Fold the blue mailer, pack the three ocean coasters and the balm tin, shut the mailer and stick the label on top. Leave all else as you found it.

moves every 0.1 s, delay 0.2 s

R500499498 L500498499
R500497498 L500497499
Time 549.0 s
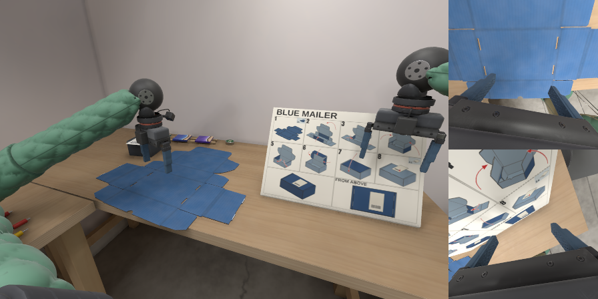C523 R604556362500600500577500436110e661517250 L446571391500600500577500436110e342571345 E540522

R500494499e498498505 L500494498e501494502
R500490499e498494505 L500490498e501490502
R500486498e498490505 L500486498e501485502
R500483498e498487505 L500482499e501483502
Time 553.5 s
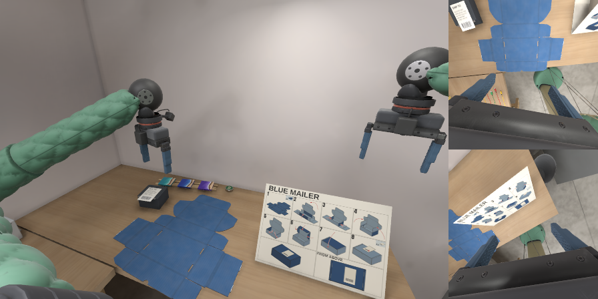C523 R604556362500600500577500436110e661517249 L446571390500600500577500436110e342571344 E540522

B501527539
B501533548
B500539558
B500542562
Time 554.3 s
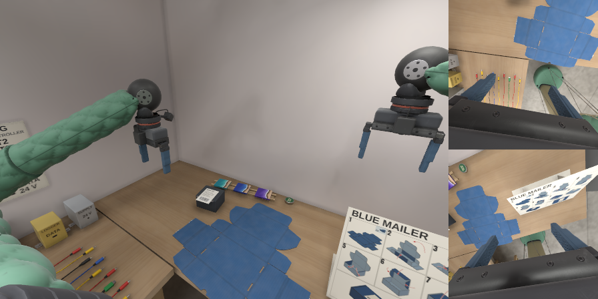C523 R603555362500600499577500436110e658516255 L445572390500600500577500436110e337572341 E540522

B500537555
B500531545
B501523534
B501515523
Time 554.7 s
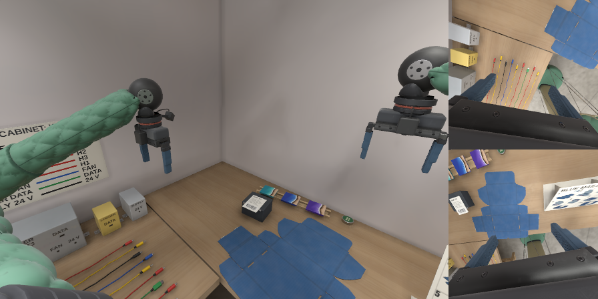C523 R604555361500600499577500436110e661517251 L446572390500600500577500436110e340571342 E540522

B500507511
hold
hold
hold
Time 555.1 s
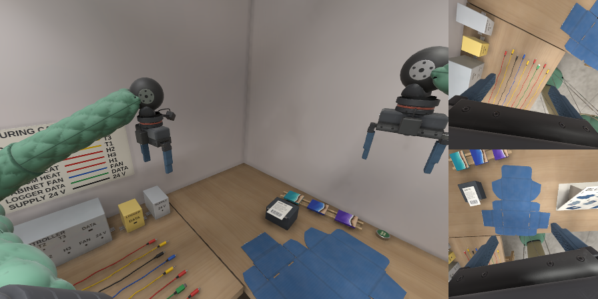C523 R606555361500600500577500436110e663517247 L447571389500600500577500436110e344571344 E540522

hold
R496498500 B500500500 E499501
L499499499 E484511
E456530
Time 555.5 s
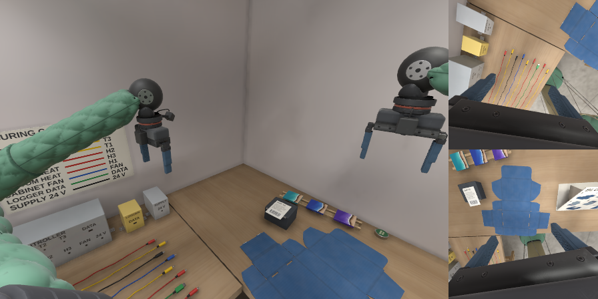C523 R604555362500600500577500436110e661517250 L445571391500600500577500436110e341572344 E540522

R503499497 E423553
E397571
E387578
E397570
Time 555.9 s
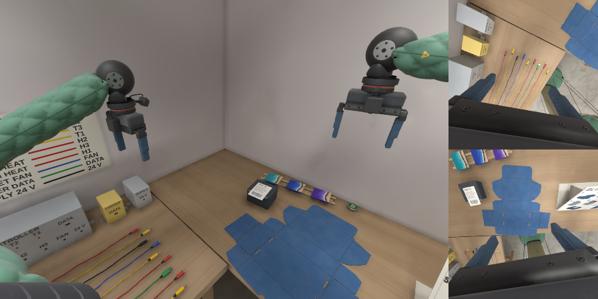C529 R584553376500600500585500448110e657515273 L423569381500600500585500448110e327569321 E531528

E426550
hold
hold
hold
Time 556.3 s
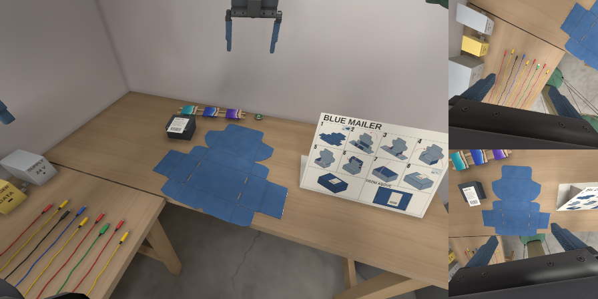C547 R508547402500600500600500492110e619509344 L362563333500600500600500492110e304563236 E504547

hold
hold
hold
hold
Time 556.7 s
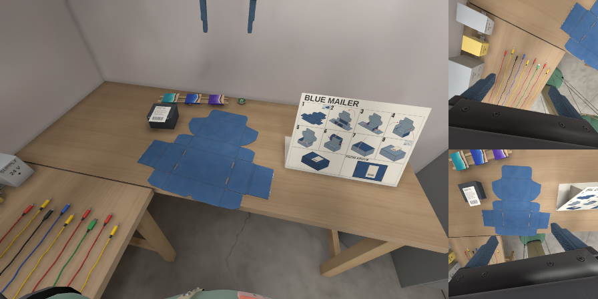C548 R502547403500600500600500496110e616508348 L359563329500600500600500496110e304563229 E502548

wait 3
L501499499
L501500499
L501501499500499499500
L501502500
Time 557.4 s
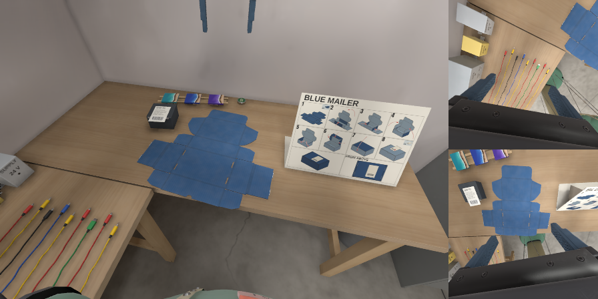C548 R502547403500600500600500496110e616508348 L358563329500600500600500496110e304563229 E502548

L501502500e500501505
L501502500500499499500e500503505
L501503500e500503504
L501504500500499499500e500502503
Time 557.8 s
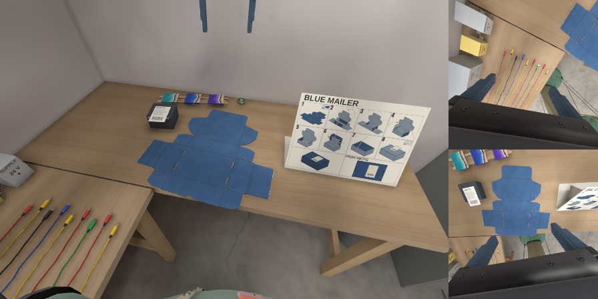C548 R502547403500600500600500496110e615508348 L358564329501600500600499496110e304564229 E502548

L501504500500499498500e500503502
L501504501e500502503
L501506501500499498500e500502502
L501506501e500504503
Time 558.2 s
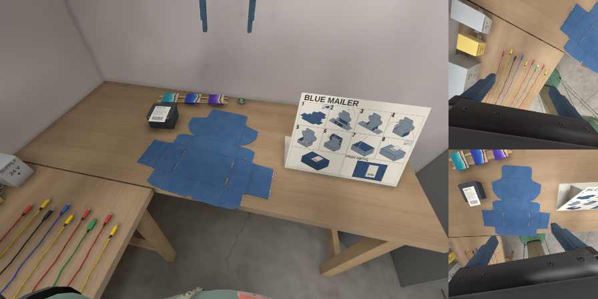C548 R502547403500600500600500496110e616508348 L358567330504600499600496498110e305567229 E502548

L501507501500499498500e500505502
L502506502501498498500e500506502
L502508502501498498500e501507504
L502509503500499498500e501506506
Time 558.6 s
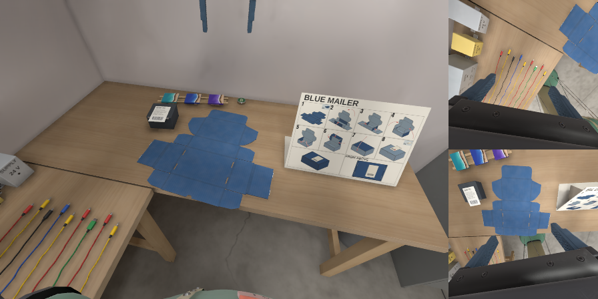C548 R502547403500600500600500496110e615508348 L358570331506600499600494500110e305569229 E502548

L503509503500499497500e501505505
L503509503500499497500e501505505
L503510503500499498500e501506506
L504511504500498497500e501507505
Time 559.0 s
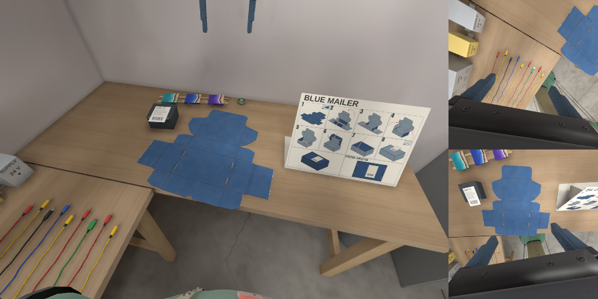C548 R502547403500600500600500496110e616508348 L359575333511599500599489502110e306574229 E502548

L505511505500498497500e500508504
L506511505501499497500e501508506
L506512505500499497500e501508507
L507512506500499497500e501508508
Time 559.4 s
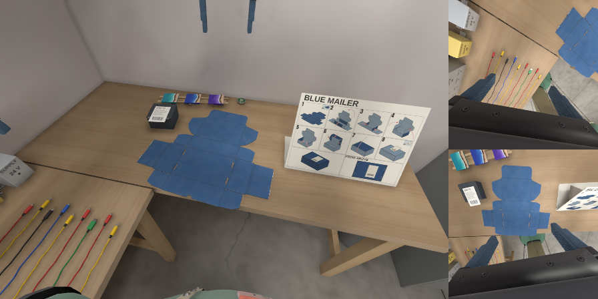C548 R502547403500600500600500496110e616508348 L360580335514599500599486504110e306578230 E502548

L508512507500499497500e501509508
L508513507500499496500e502509508
L509513507500499496500e502509509
L510514507500499497500e502510510
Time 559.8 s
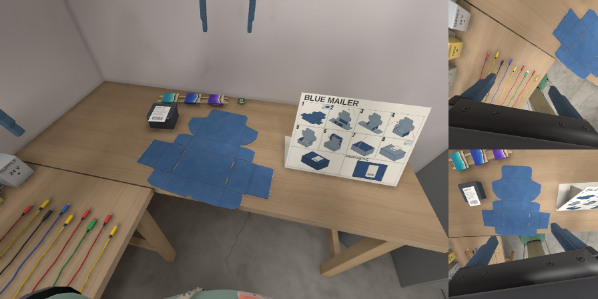C548 R502547403500600500600500496110e616508348 L363586338519598500598481506110e307583232 E502548

L511514508500500497500e502509511
L513514509500500496500e502509512
L514514509501500496500e503510512
L515514510501500496500e503509513
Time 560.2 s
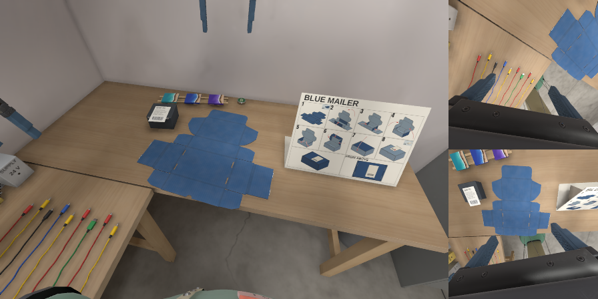C548 R502547403500600500600500496110e616508348 L366593342524597499597476507110e309590236 E502548

L516513510500500497500e503508515
L517513510500500497500e503508516
L518513511500501496500e503508517
L519513511500501496500e504509518
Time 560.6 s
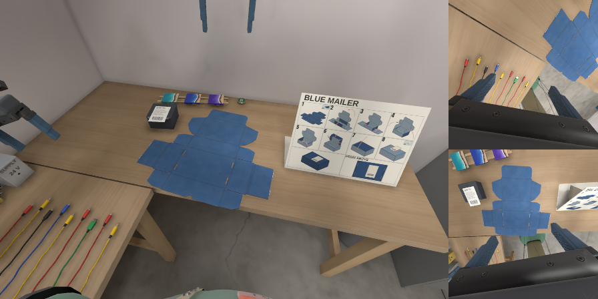C548 R502547403500600500600500496110e615508348 L373601348530595499595470507110e311597242 E502548

L520512511500501497500e504509519
L522512512500501497500e505509521
L523512512500501497500e505509521
L524511512500501497500e506509522
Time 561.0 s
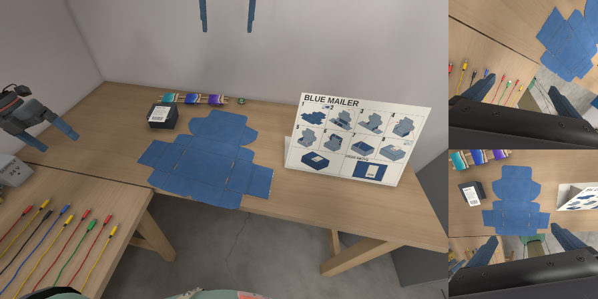C548 R502547403500600500600500496110e615508348 L380606353534594498594466506110e313600247 E502548

L525510512500502497500e506509523
L526509512501502498500
L526510511501502498500
L527509512500502498500e509510526
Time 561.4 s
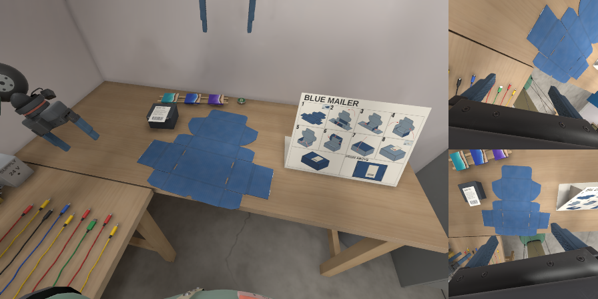C548 R502547402500600500600500496110e615508348 L391612358538592497592462504110e315604255 E502548

L528508512500502498500e508507527
L528507511500502498500e509507527
L529507511501503498500e510508527
L528506510501503499500e510506527
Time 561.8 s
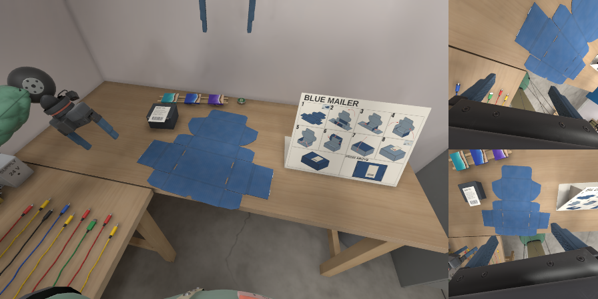C548 R502547402500600500600500496110e615508348 L404617365541591495591459500110e318607267 E502548

L529506509500503499500e511505528
L529505509500503499500e511504528
L529505509501503500500e511503528
L528505509501503501500e511502528
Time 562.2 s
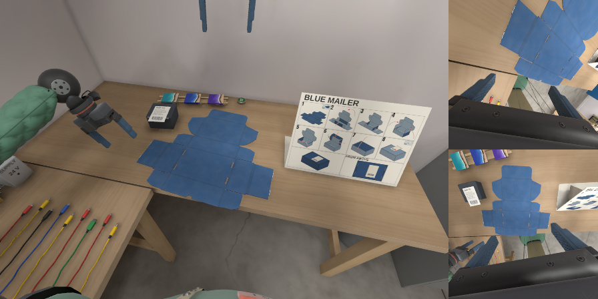C548 R502547402500600500600500496110e615508348 L416621369542590493591458496110e322607277 E502548

L528504508501503500500e511500528
L527503507501503500500e510499526
L526504506501503501500e511498527
L526503506501503501500e512496528
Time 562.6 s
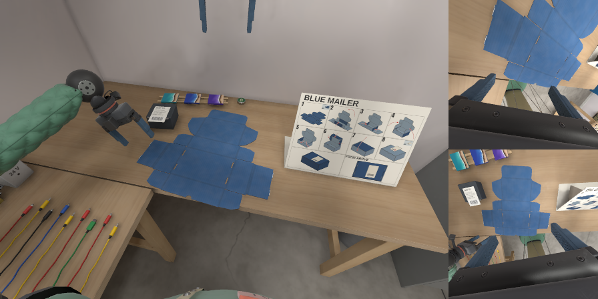C548 R501547402500600500600500496110e615508347 L427624373541591492591458492110e324607285 E502548

L525503506500503502500e511495528
L524503505501503502500e511493527
L524503504501503502500e511493525
L522503504501503502500e511491525
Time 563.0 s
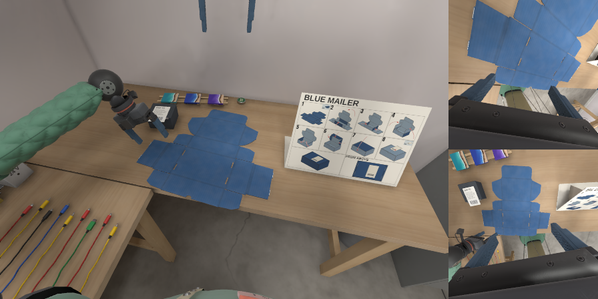C548 R501547402500600500600500496110e615508347 L438626376539592490591460487110e328604296 E502548

L520503504501503502500e510490524
L519502503501503503500e511490524
L518502503501502503500e511489523
L517503503501502503500e510488522
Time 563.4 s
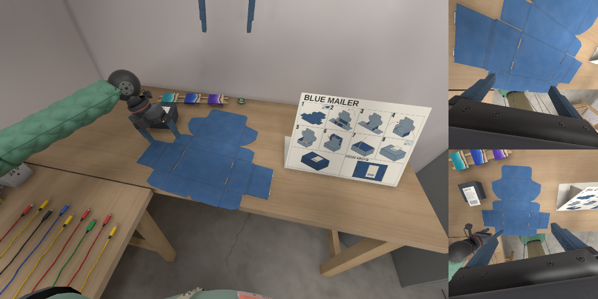C548 R501547402500600500600500496110e615508347 L448628378535593490592464482110e332597308 E502548

L516503503502503503500e510488521
L514502503502503503500e510487520
L513503502501502504500e510487520
L511503502501502504500e509486519
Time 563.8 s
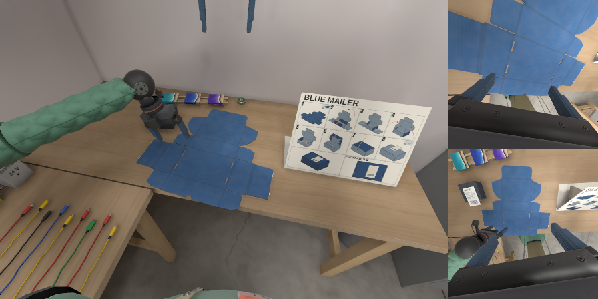C548 R501547402500600500600500496110e615508347 L455630380530595490592469478110e335591316 E502548

L510502502502502504500e509486518
L508502502502501504500e509487516
L507502502501501504500e509486516
L506502503501502503500e509486515
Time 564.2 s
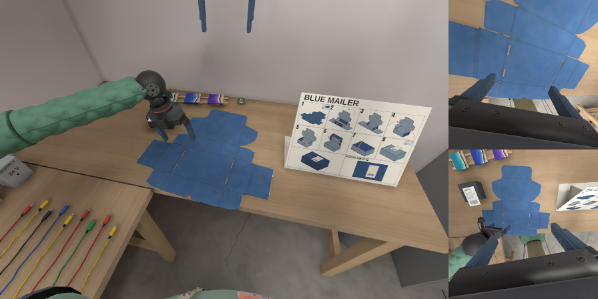C548 R501547402500600500600500496110e615508347 L459632381524597491593474475110e337585321 E502548

L505502503502502503500e508484514
L504502502502501504500e509485514
L503501502502501504500e509487513
L502501503501501504500e509487513
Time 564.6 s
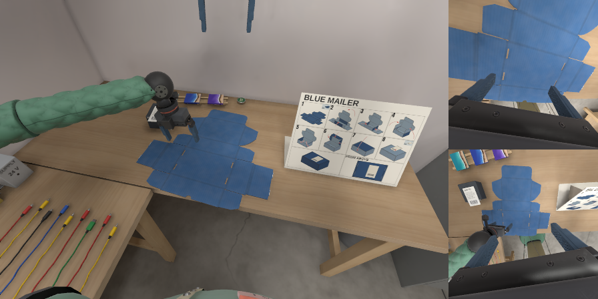C548 R501547402500600500600500496110e614508347 L461634383519598493594480472110e340578326 E502548

L501502502501501504500e507487511
L501501502502501504500e508487511
L500500502502500503500e508487510
L499501502501500503500e507489509
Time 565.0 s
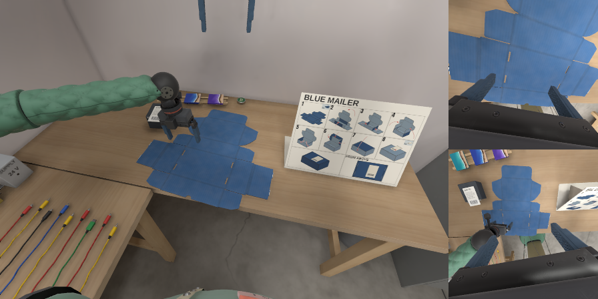C548 R501547402500600500600500496110e614508347 L461636384512599495594487470110e342570331 E502548

L499501502501501503500e506490508
L499500502501501503500e508490509
L498500502501500503500e507490508
L498500502501500503500e506493507
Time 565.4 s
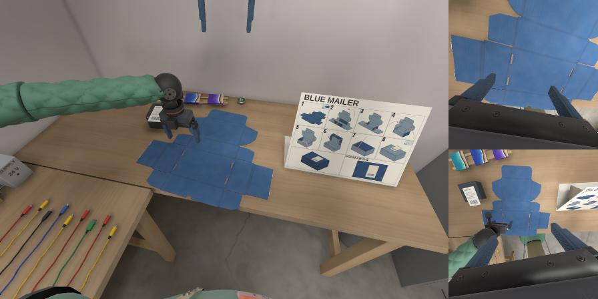C548 R501547402500600500600500496110e614508347 L461636386509600496595491469110e343565333 E502548

L498499502501500503500e506492507
L499499502501500502500e505493506
L498499501501500502500e506494506
L498499501501500502500e505496505
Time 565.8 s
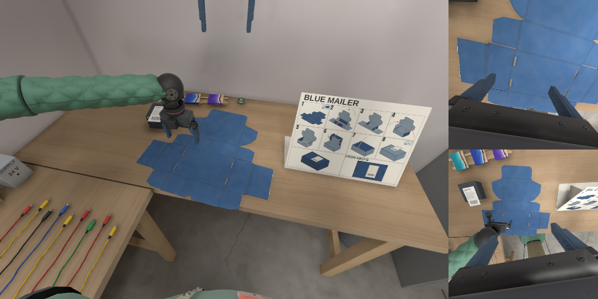C548 R501547402500600500600500496110e614508347 L460637387504600498595495469110e345560335 E502548

L498499501501500502500e505496505
L499499501e505496505
L499499500501500501500e504497504
Le504498504
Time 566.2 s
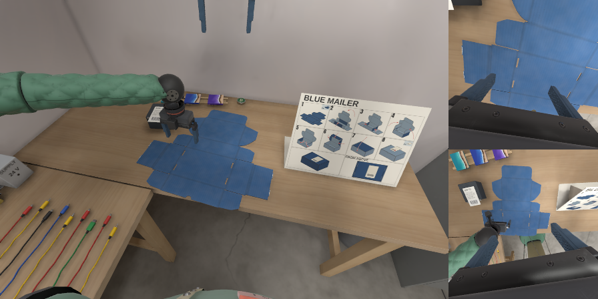C548 R501547402500600500600500496110e614508347 L458638388502600499595498469110e346557335 E502548

L500499499500500501500
hold
hold
hold
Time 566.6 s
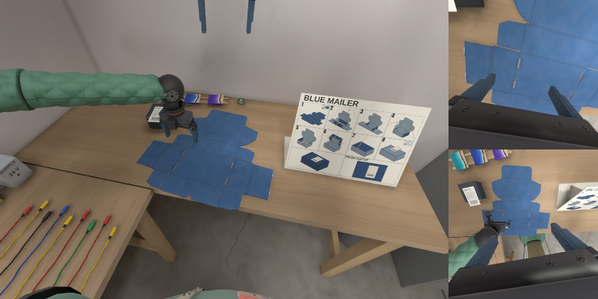C548 R501547402500600500600500496110e614508347 L458638388500600500595499469110e346555336 E502548

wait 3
L502497498
hold
hold
R500506492500504500495
R498515484500509500484
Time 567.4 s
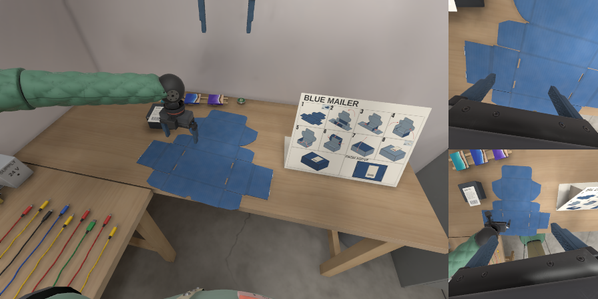C548 R501547402500600500600500496110e614508347 L458638388500600500595500469110e346555336 E502548

R495526475500515500500
R494534467500520500483
R492540461500525500500e503511502
R491544458500528501487e501511503
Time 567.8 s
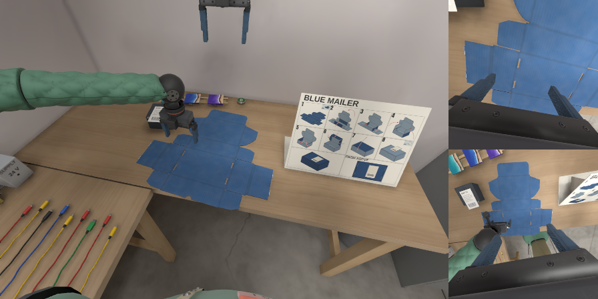C548 R499556394501600500598499479084e617511347 L458638388500600500595500469110e346555336 E502548

R491545458500529501500e498513505
R491544458500529500487e496512506
R491545457500530500500e493512507
R491545458500530500487e490514509
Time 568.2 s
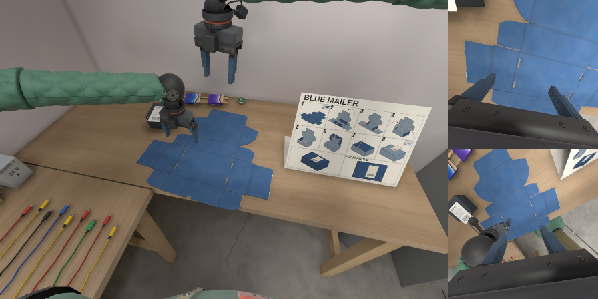C548 R495576377500600500580500441058e617513348 L458637388500600500595500469110e346555336 E502548

R491545458500531501500e489515510
R491544458500531501487e487514510
R491544458500530501500
R491544459500529500488
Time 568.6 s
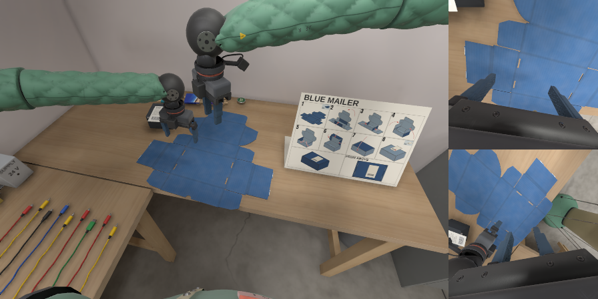C548 R491594361500600500550500414042e614516350 L458637388500600500595500469110e346555336 E502548

R491545458499529500500
R491545457500529500490
R491545457500528501500e474527514
R492542461500525501495
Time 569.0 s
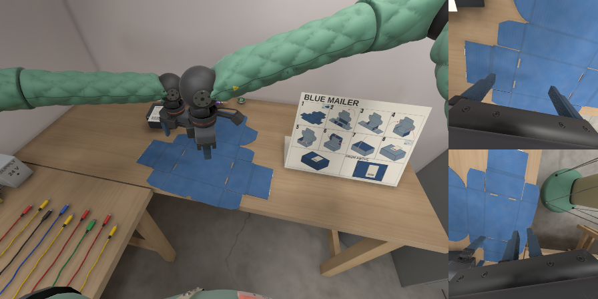C548 R486616341501600500502500400007e603525357 L458637389500600500595500469110e346555336 E502548

R495536472500518500500
R498526484500509500500
R500514492500504500500
R501506496
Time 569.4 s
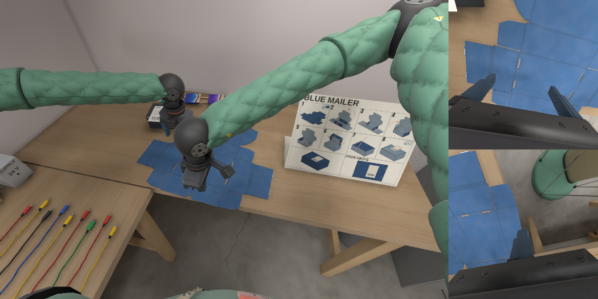C548 R483633327500600500472500404000e595533361 L458637388500600500595500469110e347555336 E502548

hold
hold
hold
hold
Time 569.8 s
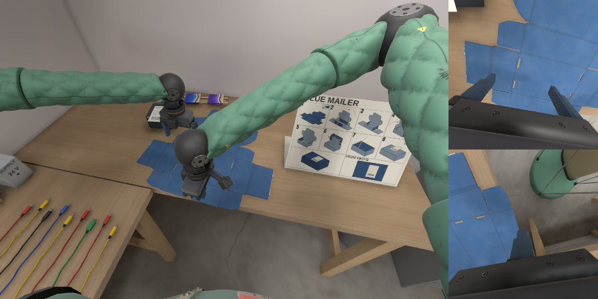C548 R482637326501600500469500405000e593537362 L458637388500600500595500469110e346555336 E502548

hold
R502498498
hold
hold
hold
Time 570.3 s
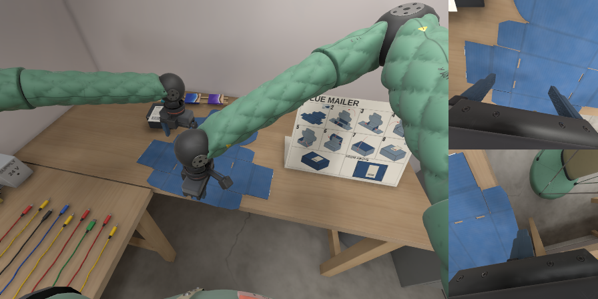C548 R483637325501600500469500405000e593537362 L458637388500600500595500469110e346555336 E502548

L501510498
R500501499 L501522498e506510505
R501513500 L501531498
R501526501500500501500 L501533498501501500500
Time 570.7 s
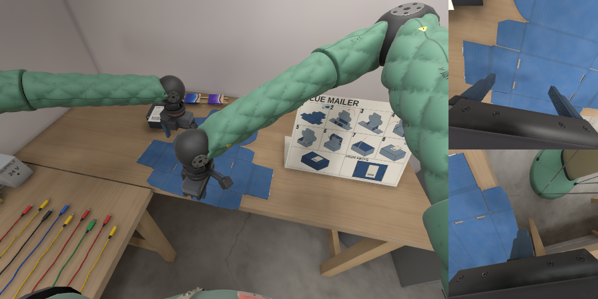C548 R482637326501600500469500405000e593537362 L458641388500600500595500469110e347556337 E502548

R501535501e497527502 L501535497
R502539501e496528502 L501533498
R502539501e498528502 L500526498
R502534501e498526501 L501517498e504508503
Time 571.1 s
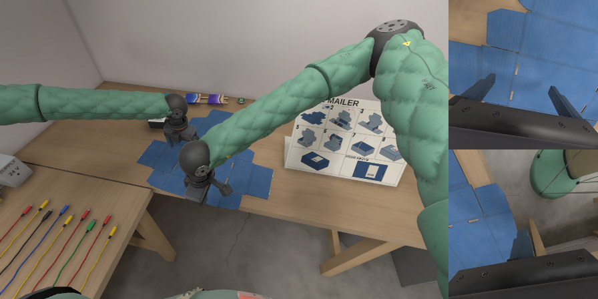C548 R482649326500600500469500405000e592544363 L458656388500600500595500468110e348562338 E502548

R502526502e500521500 L501511498
R501516501e502514500 L501508498
R501507501e502506500 L501505499
Re502503500 L501508499
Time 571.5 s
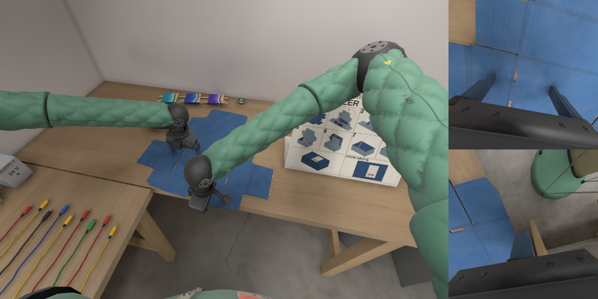C548 R483664328500600500469500405000e591556363 L458664388500600500595500468110e350566338 E502548

L501511499
R501499501 L501514499
R502499505 L501515499
R504499509
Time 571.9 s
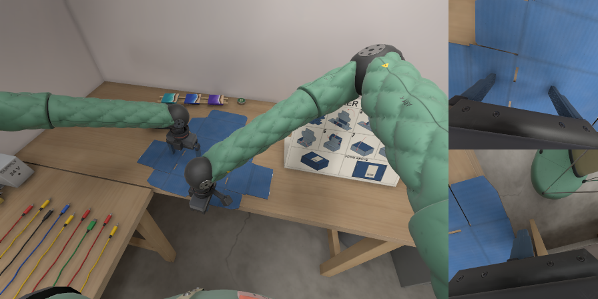C548 R483665329500600500469500405000e591557365 L458664389500600501595500468110e350567340 E502548

R503499507
R502498503
R501493502
R501486503
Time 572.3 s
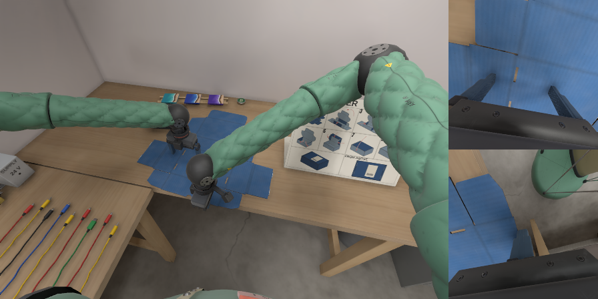C548 R484665331500600500469499405000e592556365 L458664389500600500595500468110e350567340 E502548

R502479506e505484499 Le504510502
R503474509e508479498 Le504509502
R505472514e512477497
R506473519
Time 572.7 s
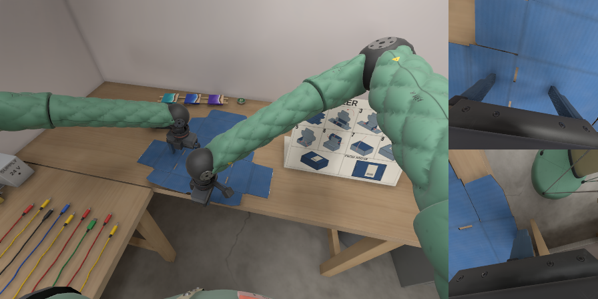C548 R484659333500600499469499405000e594553364 L458664389500600500595500469110e350567340 E502548

R508478526
R510484532
R511493535
R511502535e515500495
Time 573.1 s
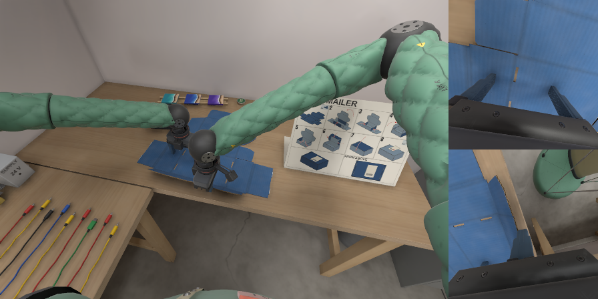C548 R487649341500600499469499405000e599544363 L458664390500600501595500469110e350568341 E502548

R511507532501501500500e510501497
R511511531e507505498
R510516527e505509499
R509520520501498500500
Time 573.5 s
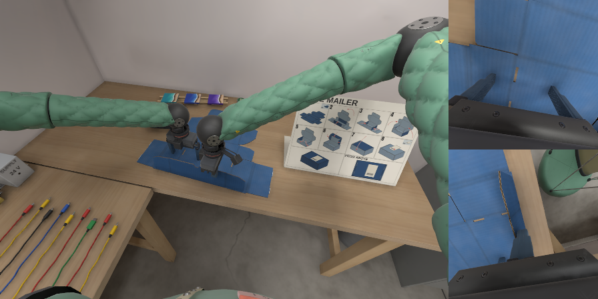C548 R491650355500600499468499405000e605543360 L458665389500600500595500469110e350568340 E502548

R505513501502489499500
R502503481503479497500
R501501470504473496500e485490505
R500496467505470497500e483487504
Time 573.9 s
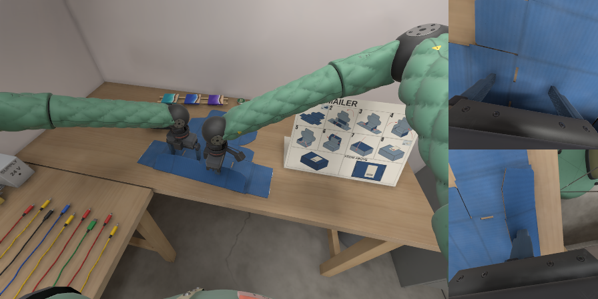C548 R493655359500600501479501402000e607545360 L458665389500600500595500469110e350568340 E502548

R500495466505468496500e482487504
R502496469504469496500e484487504
R505498474505470497500e488486503
R508501479506470498500
